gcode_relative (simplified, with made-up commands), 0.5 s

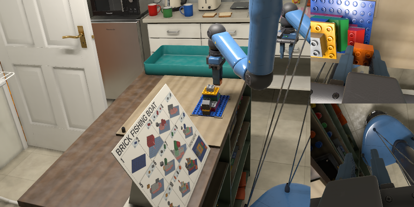R 279 -298 972, 0 0 -100, -96 -27 0, 30. L 387 97 965, 1 0 -100, 37 -93 0, 31. Base. Camera -580 1247 1657, 69 -55 -46, -67 -74 -11

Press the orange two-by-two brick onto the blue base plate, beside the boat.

T2 G91 G1 X-23.5 Y-14.4 Z-53.1 A0.3 B0.0 C3.9 S0.2
